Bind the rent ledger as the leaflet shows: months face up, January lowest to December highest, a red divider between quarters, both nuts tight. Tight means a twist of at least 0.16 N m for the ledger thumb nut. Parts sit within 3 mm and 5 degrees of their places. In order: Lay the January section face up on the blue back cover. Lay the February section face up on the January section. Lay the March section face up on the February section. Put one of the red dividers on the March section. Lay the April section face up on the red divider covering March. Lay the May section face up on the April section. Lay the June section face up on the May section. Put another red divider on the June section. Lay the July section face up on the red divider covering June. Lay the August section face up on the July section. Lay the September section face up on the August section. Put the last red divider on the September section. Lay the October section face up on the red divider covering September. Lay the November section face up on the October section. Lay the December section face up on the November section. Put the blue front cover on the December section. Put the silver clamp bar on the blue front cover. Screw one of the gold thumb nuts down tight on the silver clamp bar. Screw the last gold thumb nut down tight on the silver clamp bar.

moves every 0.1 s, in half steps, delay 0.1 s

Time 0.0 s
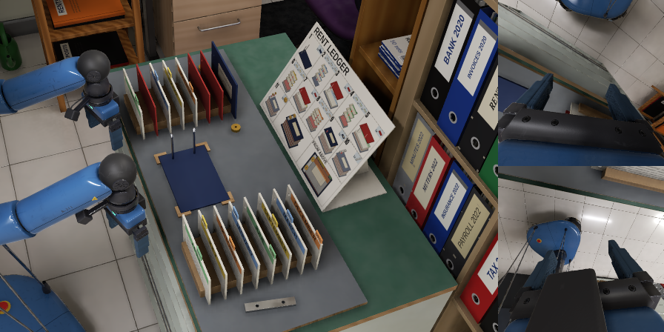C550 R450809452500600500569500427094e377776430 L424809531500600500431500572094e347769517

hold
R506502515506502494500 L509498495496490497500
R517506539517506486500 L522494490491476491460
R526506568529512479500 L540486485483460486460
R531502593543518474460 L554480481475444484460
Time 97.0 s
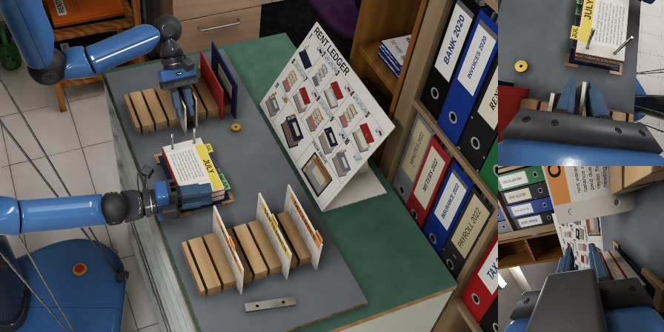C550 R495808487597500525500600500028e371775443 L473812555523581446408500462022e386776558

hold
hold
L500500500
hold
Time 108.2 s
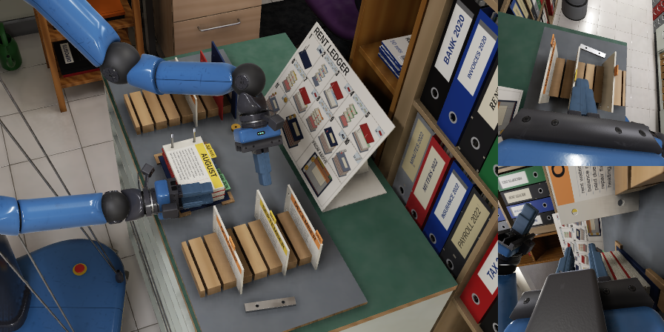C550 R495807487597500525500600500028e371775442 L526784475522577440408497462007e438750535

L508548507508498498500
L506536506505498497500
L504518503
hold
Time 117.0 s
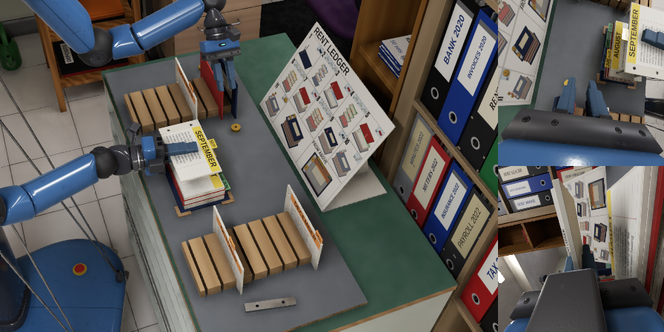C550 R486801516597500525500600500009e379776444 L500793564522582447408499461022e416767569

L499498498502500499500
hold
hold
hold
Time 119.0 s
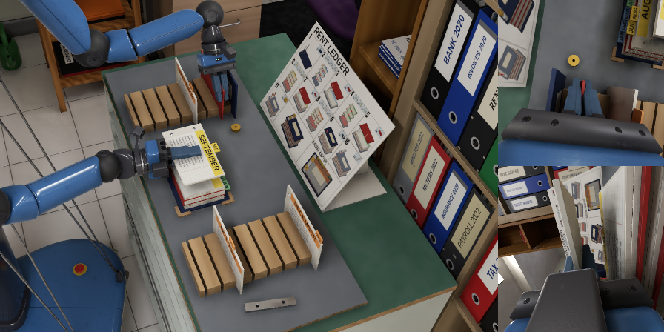C550 R486804516597500525500600500009e380776445 L497811572518588456408500461008e413768569

hold
hold
L500500500
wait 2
R500502500500500500513 L505474488496500497500
R500506500 L511448475491500496500
R500510500 L516426463488500495500
R499512498 L521410452487500493500
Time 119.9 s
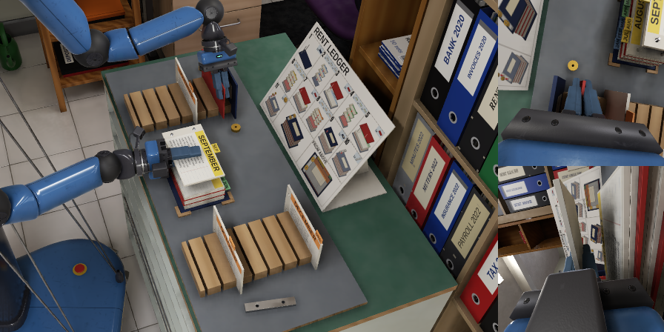C550 R486805516597500525500600500022e380776445 L499803569520586452408499461008e414768569

R499510498 L523404443487500493500
R499512498 L524402441485500494500
R501508497 L524402441484502495500
R504504491 L522404442484502495500
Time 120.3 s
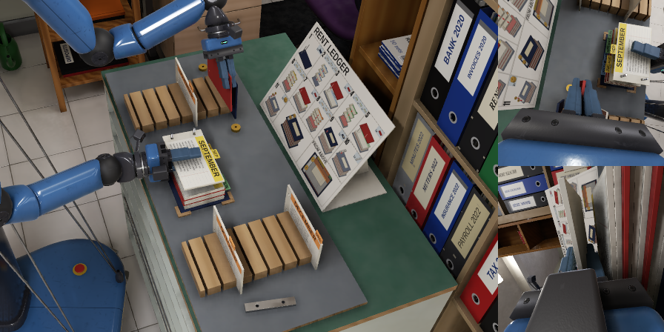C550 R486808515597500525500600500022e381776446 L504780555524579443408500461008e420765568

R515502466 L514418430484500500500
R527502437 L503436416483500510500
R534500417 L488466401482504521500
R537498411 L474490393483506530500
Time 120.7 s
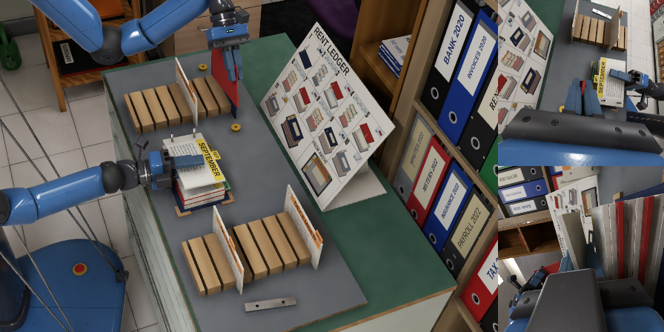C550 R490808506597500525500600500022e377776444 L506766540520573434408491462008e426762564

R537498415 L471500390484504532500
R528496427500500500506 L469504391484504532500
R497486449 L467504392483504535500
R467472470500500496500 L467502392483504535500
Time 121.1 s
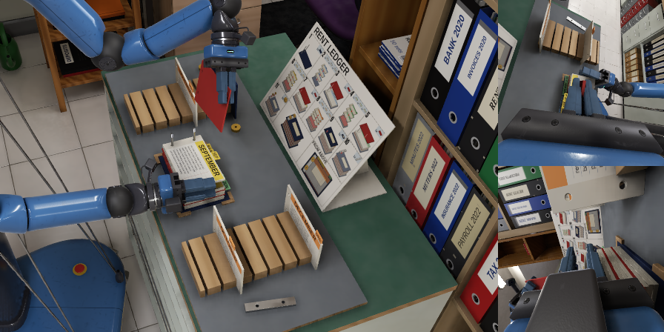C550 R496807488597500525500600500027e372776443 L498767513497565424414461469008e427762556

R456464490504498482500 L469500391483504535500
R458466503506494469500 L471500395484504532500
R461470513506492462500 L476500412487504526500
R466472517506490462500 L482500435488502520500
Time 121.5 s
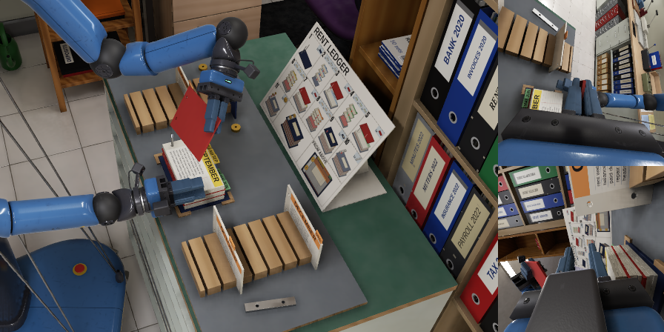C550 R488800487595484528515599503028e367775440 L492767493482555418424440476008e428761549

R467474519506490462500 L492500465493502513500
R467474519506490462500
R464474518506490462500
R463474516507490464500
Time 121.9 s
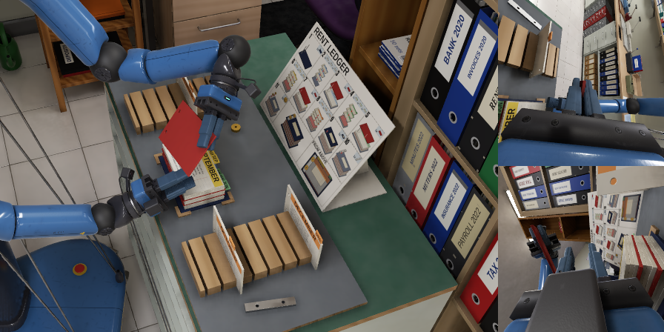C550 R480795491584457533542590509028e372776442 L491767486477550417428433480008e429760547

R464474513507492464500
R466474512506492462500
R474466519506492465500
R490456524506492469500 L500500500
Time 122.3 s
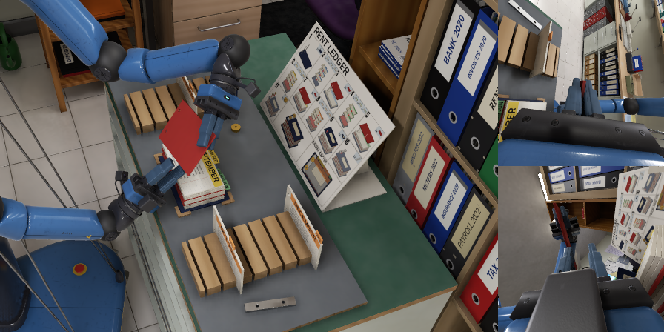C550 R472789494567435536564575517028e380776446 L491767486477550417428434480008e429760547

R517442530503494480500
R541436532501498493500
R543440528
R536452523
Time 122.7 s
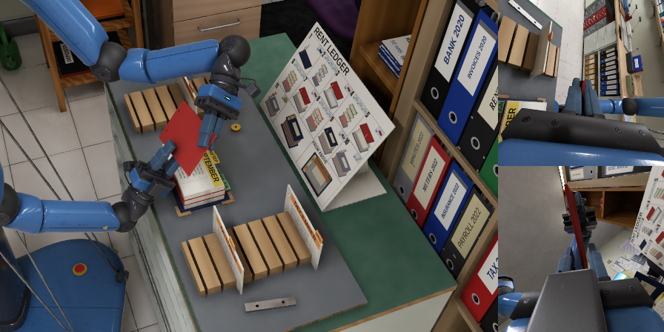C550 R477777501557427536572566521028e385776449 L491767486477550417428434480008e429760547

R520474512
R506492503
hold
R497500499500500500472
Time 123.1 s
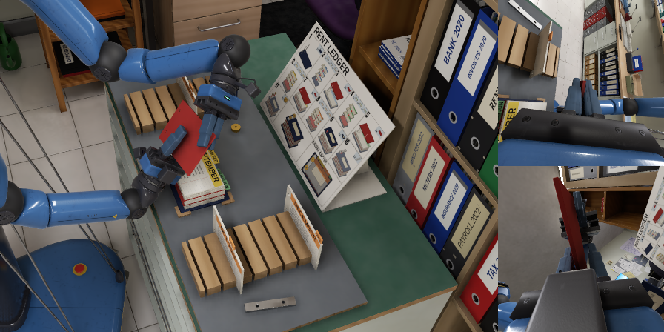C550 R481772503558427536572567521028e386776449 L491767486477550417428434480008e429760547

hold
R500498500
hold
hold
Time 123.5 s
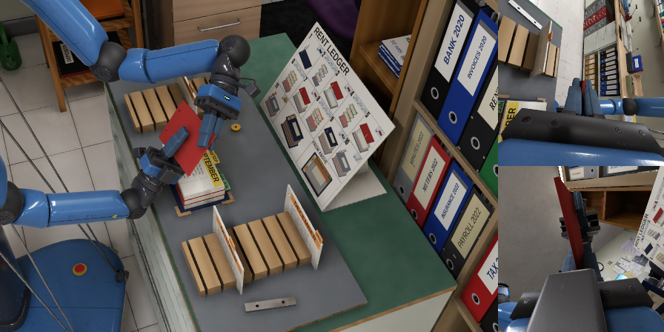C550 R481772503558427536572567521008e385776449 L491767486477550417428433480008e429760547

hold
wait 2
B502496500
B506485500
B510472500
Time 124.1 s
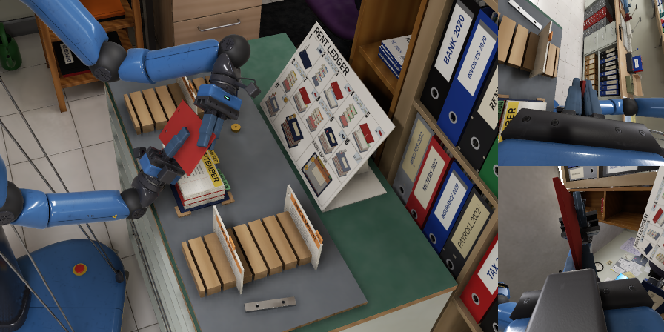C550 R482772502558427537572567520008e387776447 L491767485477550416428434480008e430760544

B513465499
R505502484 B511469499
B506483500
hold
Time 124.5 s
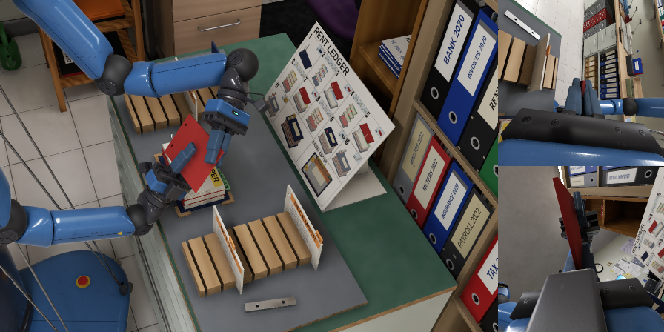C550 R488772487558427536571567521008e391776434 L497768470477551417428433479008e435761532

hold
hold
hold
hold
